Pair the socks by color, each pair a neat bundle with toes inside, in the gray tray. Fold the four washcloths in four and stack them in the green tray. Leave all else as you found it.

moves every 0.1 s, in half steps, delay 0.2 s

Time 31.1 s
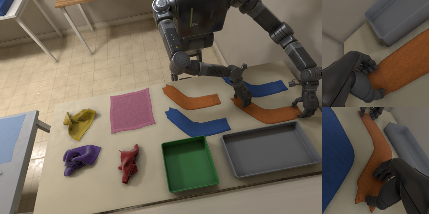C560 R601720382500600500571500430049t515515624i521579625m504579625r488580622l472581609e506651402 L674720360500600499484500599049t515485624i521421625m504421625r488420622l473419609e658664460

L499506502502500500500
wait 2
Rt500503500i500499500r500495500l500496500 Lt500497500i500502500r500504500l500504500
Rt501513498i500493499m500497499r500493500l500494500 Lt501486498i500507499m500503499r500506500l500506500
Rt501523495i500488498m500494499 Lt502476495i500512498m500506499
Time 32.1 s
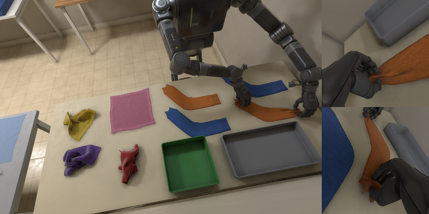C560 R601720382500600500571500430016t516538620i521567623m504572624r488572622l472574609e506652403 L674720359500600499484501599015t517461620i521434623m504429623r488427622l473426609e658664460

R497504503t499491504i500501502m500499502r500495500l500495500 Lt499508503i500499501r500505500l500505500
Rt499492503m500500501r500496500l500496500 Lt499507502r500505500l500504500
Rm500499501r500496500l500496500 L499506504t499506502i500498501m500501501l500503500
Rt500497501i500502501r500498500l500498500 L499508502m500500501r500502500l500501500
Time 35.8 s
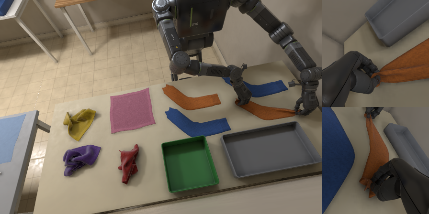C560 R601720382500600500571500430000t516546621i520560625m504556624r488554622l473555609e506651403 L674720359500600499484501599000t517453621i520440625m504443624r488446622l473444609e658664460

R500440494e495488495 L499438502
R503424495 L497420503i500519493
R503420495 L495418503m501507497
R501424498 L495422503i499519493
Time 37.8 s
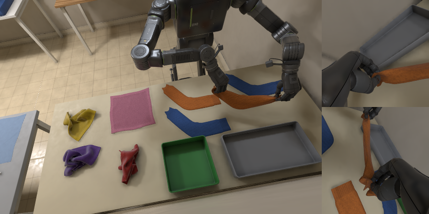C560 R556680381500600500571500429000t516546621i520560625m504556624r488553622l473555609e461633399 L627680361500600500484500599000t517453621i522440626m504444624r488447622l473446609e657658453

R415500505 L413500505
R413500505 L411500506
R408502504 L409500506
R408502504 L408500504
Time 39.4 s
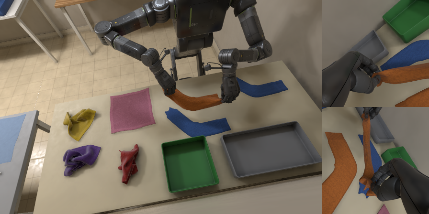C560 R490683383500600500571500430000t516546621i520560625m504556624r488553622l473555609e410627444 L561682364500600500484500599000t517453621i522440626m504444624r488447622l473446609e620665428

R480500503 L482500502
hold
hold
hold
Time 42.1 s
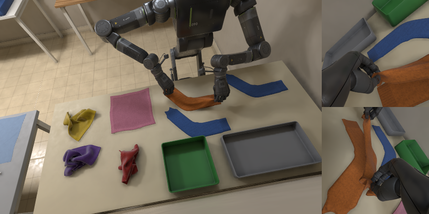C560 R489705399500600500571500430000t516546621i520560625m504556624r488553622l473555609e408629451 L560705379500600500484500599000t517453621i522440626m504444624r488447622l473446609e625674437

R511534526 L509534527
R508532523 L508532523
R507532521 L507532521
R506526517 L506528517
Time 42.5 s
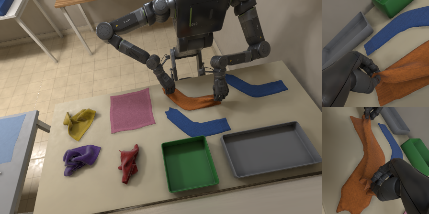C560 R491712405500600500571500430000t516546621i520560625m504556624r488553622l473555609e408632450 L561712385500600500484500599000t517453621i522440626m504444624r488447622l473446609e628678443

R505520513 L505522513
R504510507 L504512507
hold
hold
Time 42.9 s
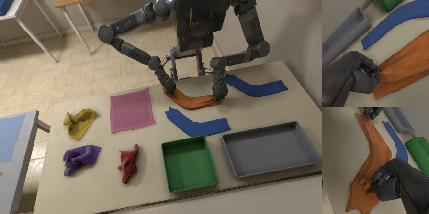C560 R492718408500600500571500430000t516546621i520560625m504556624r488553622l473555609e409634450 L562718388500600500484500599000t517453621i522440626m504444624r488447622l473446609e629680446

hold
hold
hold
R500500498
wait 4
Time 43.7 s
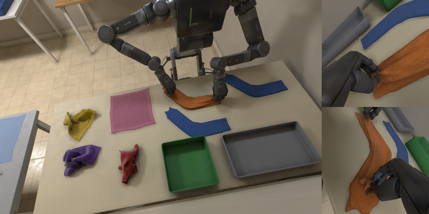C560 R492718407500600500571500430000t516546621i520560625m504556624r488553622l473555609e409635449 L562718388500600500484500599000t517453621i522440626m504444624r488447622l473446609e629681447

L502500500
R500500502t502518491i500483494m501494498 Lt501482491i498517493l500499500
R495502505t501507498i500490497m501498500r500503500l499503500 L501502498t499494497i498510496m500502499r500497500l499496500
R494502508t499491502i500500499m500505501r500507500l499508500 Lt498510503i498500499m500495501r500492500l500492500
R494500508t499485503i500503500m500507501r500510500l501507500 Lt498516504i499497500m500493501l501494500
R498498507t499484503r500507500l500507500 Lt498517503i500496500r500493500l500493500
R497498505t499488501i500506500m500506500r500506500l500507500 Lt499512501i500494500m500494500r500493500l500493500
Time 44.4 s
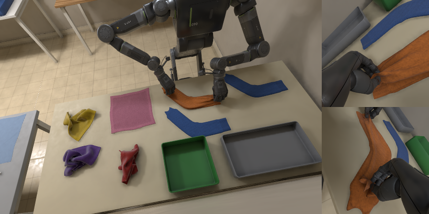C560 R491718408500600500571500430002t516542622i521559625m504559625r488558622l472560609e408634450 L562718388500600500484500599002t516458622i521441625m504441625r488442622l472440609e629681447

R499498504t500494501i500504500m500504500r500504500 Lt500505500m500497500r500495500
R497498505t500496500i500505500m500505500r500505500l500505500 Lt500504500i500495500m500495500r500494500l500494500
R497498505t500497500i500504500m500504500r500504500l500504500 Lt500504500i500496500m500496500l500495500
R497498505t500496500i500505500m500505500r500505500l500505500 Lt500505500i500495500m500495500r500495500l500495500
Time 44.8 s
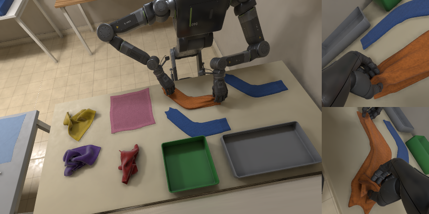C560 R490718409500600500571500430023t515527624i521565625m504566625r488566622l472568610e408633451 L562718388500600500484500599023t515472624i521435625m504435625r488434622l473432609e629681447

R497500505t500496500 Lt500504500i500496500m500496500r500496500l500496500
R497500505t500495500i500505500m500505500r500505500l500505500 Lt500505500i500495500m500495500r500495500l500496500
R497498505t500496500i500504500r500504500 Lt500505500i500496500m500495500r500496500l500496500
R497498505t500495500i500505500m500505500r500505500l500505500 Lt500505500i500495500m500495500r500496500l500495500
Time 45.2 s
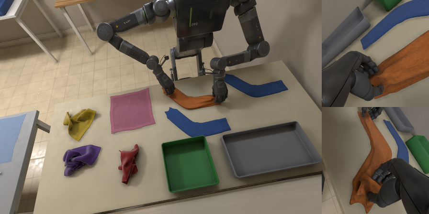C560 R489718410500600500571500430033t515523624i521571625m504571625r488571622l472574610e407633453 L562718388500600500484500599034t515477624i521429625m504429625r488428622l473426610e629681447

R497498505t500496500i500504500 Lt500504500i500496500m500496500r500496500l500495500
R497500505t500495500i500505500m500505500r500505500l500505500 Lt501505500i500496500m500496500r500496500l500496500
Lr500497500
Rm500502500
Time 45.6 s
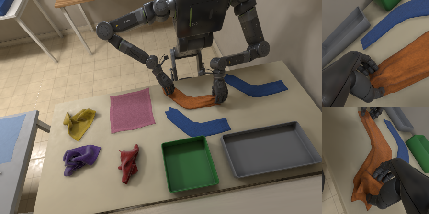C560 R488718411500600500571500430044t515518624i521577625m504577625r488577622l472579610e407632454 L562718388500600500484500599045t514483624i521423625m504423625r488423622l473420610e629681447

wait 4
R502502500
R502504500
R502506500
R500506500
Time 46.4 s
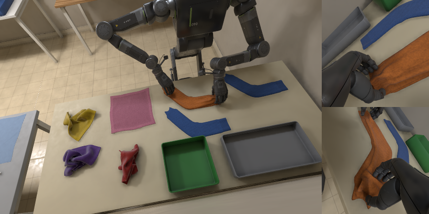C560 R488719411500600500571500430049t515515624i521579625m504579625r487580622l472582610e407632454 L562718388500600500484500599050t515486624i521421625m504421625r488421622l473419610e629681447

hold
hold
Rm500501501
R502504500t500502500i500499500r500495500l500496500
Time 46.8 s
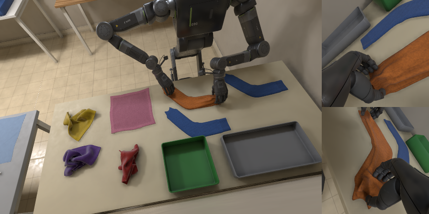C560 R488719411500600500571499430049t515515624i521579625m504579625r487580622l472582610e407632454 L562718388500600500484500599050t515486624i521421625m504421625r488421622l473419610e629681447

R504504499t501512499i500494500m500498500r500494500l500494500
R505504497t502523496i500489499m500495499
R505504497t503532491i500483497m500491499r500496500l500496500
R505504497t502526491i500483496m500490498r500495500l500495500
R505504497t501516494i500487497m500491499r500493500l501493500
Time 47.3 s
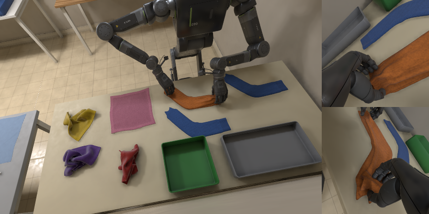C560 R488719411500600499571499430026t516532622i521572625m504574624r488574622l472576610e407633453 L562718388500600500484500599050t515486624i521421625m504421625r488421622l473419610e629681447

R505502497t501509497i500490498m500493499r500493500l501493500
R505502497t500508498m500494500r500494500l500494500
R505504497t501511496i499488497m500494499r500495500l500495500
R505504495t501512495m500494499r500496500l500496500
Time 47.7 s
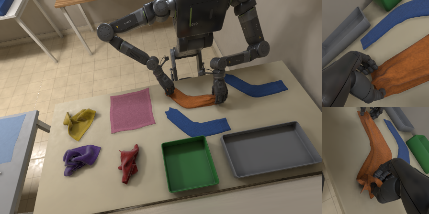C560 R489720410500600500571500430003t517545618i521562623m504565623r488566622l473568610e408633452 L562718388500600500484500599050t515486624i521421625m504421625r488421622l473419610e629681447

R505504495t501514494i499487496m501494499r500496500l500496499
R505504495i500486496m501494499
R505504495t501516493m500494498r500497499l500498500
R505504495i500485495m500493498l500498500
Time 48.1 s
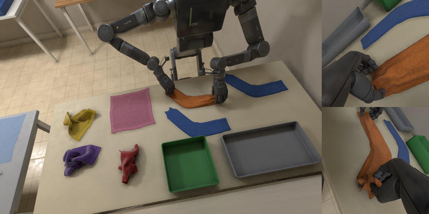C560 R490720409500600500571500430002t517545619i520562624m504562624r487561622l472562609e408634451 L562718388500600500484500599050t515486624i521421625m504421625r488421622l473419610e629681447

R507504496t501517492r500497500l500498500
R507506496t501518492i499484495m500493498l500498500
R505504497i499484494m500493497r500498500
Rm501492497l500499500
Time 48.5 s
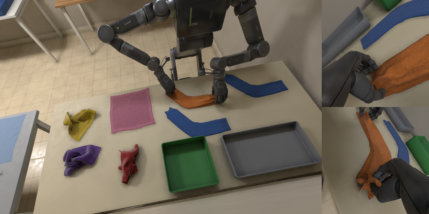C560 R491719408500600500571500430001t518545620i521561625m504561624r487559622l472560609e408635450 L562718388500600500484500599050t515486624i521421625m504421625r488421622l473419610e629681447

Rt501519491i499483494m501492497r500498500l500498500
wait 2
Rt501520490i500482493m500492497r500498499
hold
L502498500
R501498498m501491497l500499500 L502490500500502500500
R501488498 L504478499500504500500
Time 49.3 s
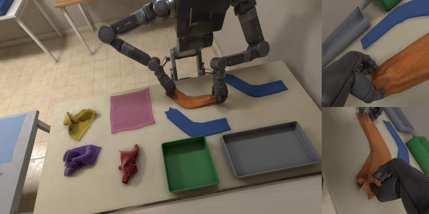C560 R491719408500600500571500430001t517545621i520561625m504560625r487556622l472557609e409635450 L562718388500600500484500599050t515486624i521421625m504421625r488421622l473419610e629681447

R503478495 L506468499500506500500e511484487
R502470493t501521490i499481493m500491496r500499500 L506464500500508500500e515480486
R504468493 L506462500498510499500
R504470493500498502500r500499500 L506464500500512500500
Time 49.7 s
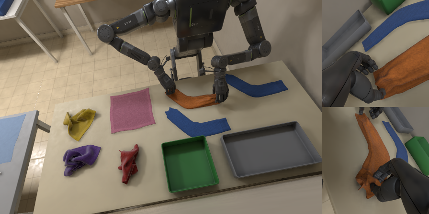C560 R491717407500600500571500429001t518545621i521561626m504560625r487555621l472556609e408634450 L563714388500600500487500599050t515486624i521421625m504421625r488421622l473419610e630679446

R506476492503500503500t502521489i500480492m501491496r500499500l500499500 L509466502500520500500
R508480490506500507500i500479492 L513470501500530500500
R512484489508500506500r500499500 L519474501500536500500
R514484488508500508500 L523476501500536500500
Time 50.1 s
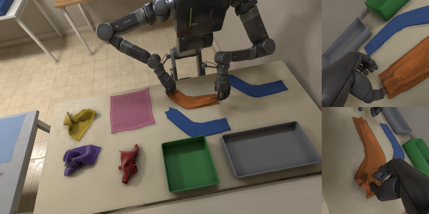C560 R492711406498600501571502430000t517545621i520562626m504559625r487554622l472556609e408632450 L564707388500600500499500600050t515486624i521421625m504421625r488421622l473419610e634676444

R516486488508500508500m500490496 L525476502500534500500
R517486485506500507500t502522489 L528476503500534502500
R517488485506500507500l501499500 L530478503500534502500
R517490485506500507500r500499500 L532482504500532500500
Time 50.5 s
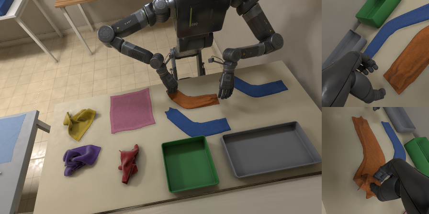C560 R494709404493600507571510430000t517545621i520561626m504559625r487554622l472556609e410634445 L568702388501600499523500597050t515486624i521421625m504421625r488421622l473419610e642670446

R517492487506500507500 L530484503500532500500
R517494485506500507500 L530486503500532500500
R517498485508500508500 L528488503500532502500
R517500485509500510500 L526492504500532500500
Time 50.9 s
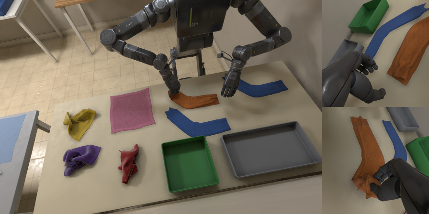C560 R497707401489599511570516431000t517545621i520561626m504559626r487553622l473555609e413635439 L574699389500600499545500589050t515486624i521421625m504421625r488421622l473419610e651664449

R517504485509500510500 L526494504502534500500
R517506485511500510500 L526494504502536500500
R518510483511500512500t502523488 L528494503500536500500e523468511
R518510483511500512500 L526492504500536500500
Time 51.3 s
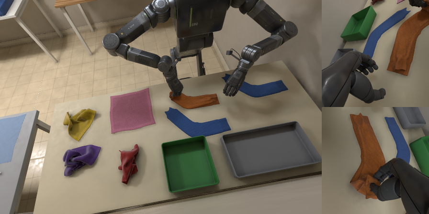C560 R500708398482597517569525432000t517545622i520561626m504559626r487553622l473555609e418637432 L579697389500600500564500577050t515486624i521421625m504421625r488421622l473419610e657658453

R517512485509500510500 L525494502500534502500
R517512485509500510500 L523494502500532502500
R515512486509500510500 L521496503500530500500
R514508488508500508500 L519494503500528500500
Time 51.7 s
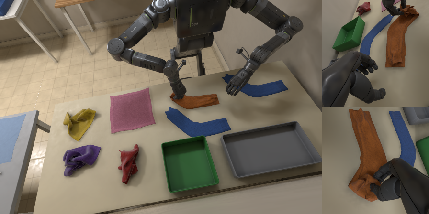C560 R503710395475594524567535434000t517545622i520561626m504559626r487553622l473555609e425640424 L584696390500600500581500559050t515486624i521421625m504421625r488421622l473419610e661653455

R510506491506500507500 L515496502500522500500
R507506494505500505500 L511496503500516500500
R505504497 L507498502500510500500
hold
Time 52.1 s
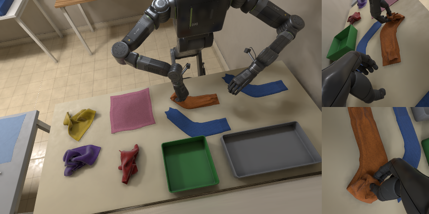C560 R506712392470591529565542436000t517544622i520561626m504558625r487553622l473555609e431641418 L587696390500600500590500544050t515486624i521421625m504421625r488421622l473419610e662651455

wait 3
R499498502
L497498505
R499498504
L499498504
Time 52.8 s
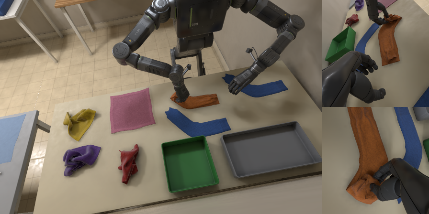C560 R506713392469590530564543437000t517544622i520561626m504558625r487553622l473555609e432642417 L588696390499600500591500541050t515486624i521421625m504421625r488421622l473419610e662651455

R499498502
hold
hold
R503500497
R507502494
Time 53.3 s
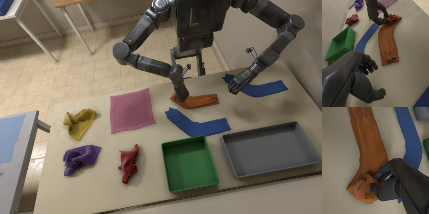C560 R506713392469590530564543437000t517544622i520561626m504558625r487553622l473555609e432642417 L588696390499600500591500541050t515486624i521421625m504421625r488421622l473419610e662651455

R511504493498500499500
R509502494
R507500496t500512494i501488495m500497497r500506501l499506501
R503498497t498490501i501503499m500509500r500511500l499512501
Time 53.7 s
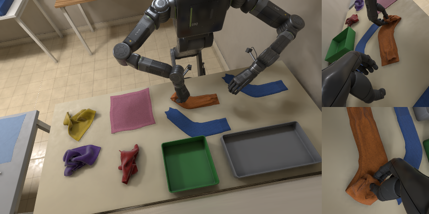C560 R507713391470590530564543437000t517544622i519561626m504558625r487553622l473555609e433642417 L588696390499600500591500541050t515486624i521421625m504421625r488421622l473419610e662651455

R504498499t498475503i501514500m500515500r500522500l499519500
R502498500t498472503i500516500m500514500l500517499
R502498500t499481501m500510500l500512499
Rt500493500i500504500m500504500l501505500
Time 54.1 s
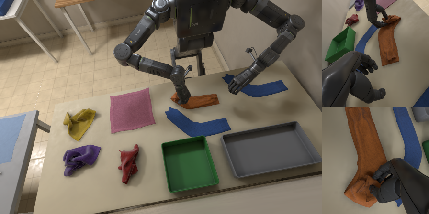C560 R508713390470591529565542436016t516535623i521565625m504567625r487565622l472567610e434643416 L588696390499600500591500541050t515486624i521421625m504421625r488421622l473419610e662651455

Rt500499500l501502500
R500498500i500499500
R502498500
hold
hold
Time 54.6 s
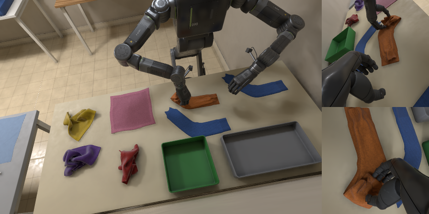C560 R508713390470591529565542436044t515517624i521577626m504576625r487576622l473579609e434643416 L588696390499600500591500541050t515486624i521421625m504421625r488421622l473419610e662651455

R500498500
R502498500
Rt500498500i500503500m500503500r500503500l500503500
R502492500497500497500t500496500i500504500m500504500r500505500l500504500
R502484500494500493500
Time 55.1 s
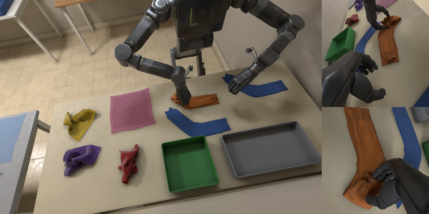C560 R509713389470591529565542436044t515517624i521576625m504576625r487576622l473579609e434643415 L588696390499600500591500541050t515486624i521421625m504421625r488421622l473419610e662651455

R502476500491500490500
R502468500489500490500
R502464500489500490500
R502464501489500488500t500498500i500502500m500502500r500502500l500502500
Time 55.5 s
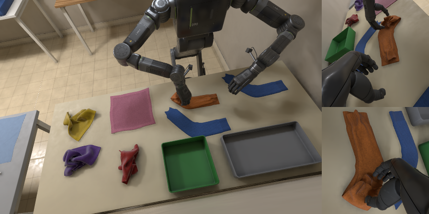C560 R510711389474593526566537435051t515514624i521580625m504580625r487581622l473582609e433642417 L588696390499600500591500541050t515486624i521421625m504421625r488421622l473419610e662651455

R499470502486500487500t500497500i500503500m500503500l500503500
R493476506486500487500
R483482516486500485500
R475484525484500483500
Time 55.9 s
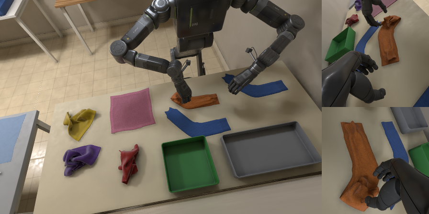C560 R510705388481596518569526432055t515512624i521581625m504582625r487582622l472585609e428640420 L588696390499600500591500541050t515486624i521421625m504421625r488421622l473419610e662651455

R469486532483500482500
R467488535484500483500
R469490532486500485500
R476492527489500488500
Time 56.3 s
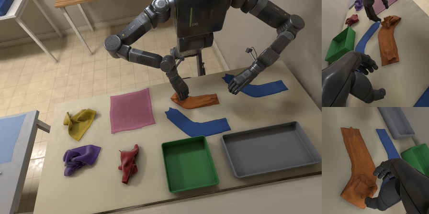C560 R506702392492599508571511430057t515511624i521583625m504583625r487583622l472586609e419638430 L588696390499600500591500541050t515486624i521421625m504421625r488421622l473419610e662651455

R487496516
R497498505
hold
hold
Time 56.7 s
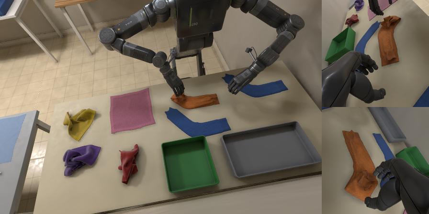C560 R502700397500600499571499430057t515511624i521583625m504583625r487583622l472586609e412635441 L588695391500600500591500541050t515486624i521421625m504421625r488421622l473419610e662651455

hold
R499502504497500497500t500501500i500499500m500499500l500499500
R498506507492500492500
R497512511489500488500
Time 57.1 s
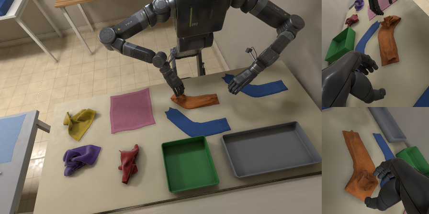C560 R502700397500600500571500430057t515511624i521583625m504583625r487583622l472586609e412635441 L588696391500600500591500541050t515486624i521421625m504421625r488421622l473419610e662651455

R497512513486500487500
R495514514484500485500
R497514513484500483500
R501512512488500486500e491510529
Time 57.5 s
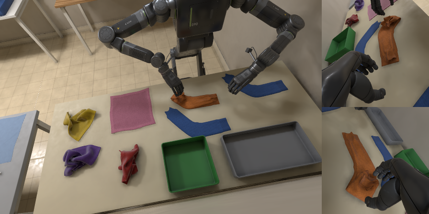C560 R501703398507600493571490430055t515512624i521582625m504582625r487583622l472584609e410635446 L588696391500600500591500541050t515486624i521421625m504421625r488421622l473419610e662651455

R502508510491498490500e495520528
R497506505494500493500e496526532
R501506504495500495500e494532534
R505506505494498493500e499538535
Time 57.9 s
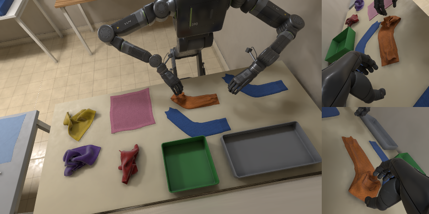C560 R502705400516597484570477432055t515512624i521582625m504582625r487583622l472584609e408636452 L588696391500600500591500541050t515486624i521421625m504421625r488421622l473419610e662651455

R503506505492500494500e500544543
R495508505492502492500e502546557
R493510506489502488500e504552573
R493514506484500485500e510556582
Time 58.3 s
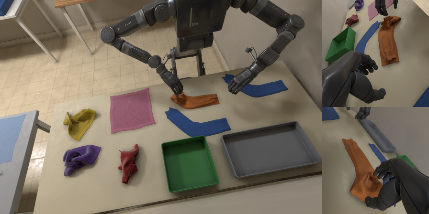C560 R502706400521596480569471433055t515512624i521582625m504582625r487583622l472584609e408644459 L588696391499600500591500541050t515486624i521421625m504421625r488421622l473419610e662651455

R493520506484500483500e515554577
R495522503484502485500e518546564
R498526500489502490500e516538541
R503526497e515532519
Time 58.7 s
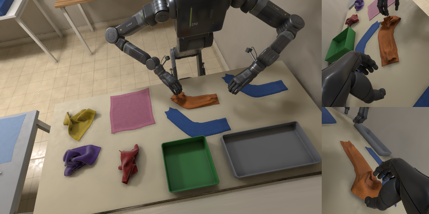C560 R501708401528592473566461436055t515512624i521582625m504582625r487583622l472585609e409654474 L588696391499600500591500541050t515486624i521421625m504421625r488421622l473419610e662651455

R507526494e513526503
R507520494
R505512497
hold
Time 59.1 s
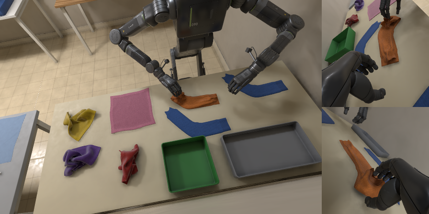C560 R501714401533588467563453438055t515512624i521582625m504582625r487583622l472585609e412661479 L588696391500600500591500541050t515486624i521421625m504421625r488421622l473419610e662651455

hold
hold
hold
hold
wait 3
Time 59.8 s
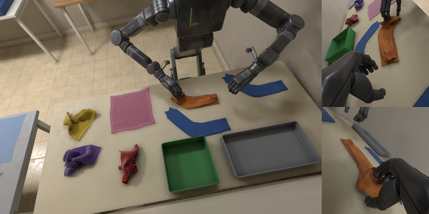C560 R502716401533588467563453438055t515512624i521582625m504582625r487583622l472585609e413662479 L588696391500600500591500541050t515486624i521421625m504421625r488421622l473419610e662651455

Rr500499500
R503502497t501502500i500499500m500499500r500494500l500495500
R505502495t501511499i500494499m500497499l500494500
R505504495t501521497i500489499m500494499r500495500l500495500
R503502495t501523496i500487499m500493499r500496500l500496500
R503502497t502525493i500485498m501490499r500495500l500495500
R503502497t502521493i500486497m501489499r500493500l500493500
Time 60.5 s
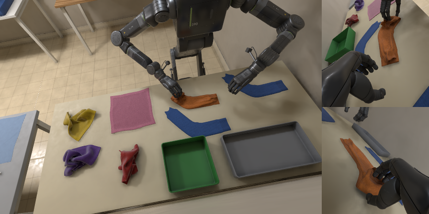C560 R502716400533588467563453438039t516523623i521576625m504579624r487577622l472579609e414663478 L588696391500600500591500541050t515486624i521421625m504421625r488421622l473419610e662651455

R503502497t501514495i500488497m500490499r500492500l500492500
R503502495t501508498i500491498m500492499r500492500l500492500
R503502497t500505499m500494499r500493500l500494500
R503502497t501508497i499490497m500494499r500494500l500495500
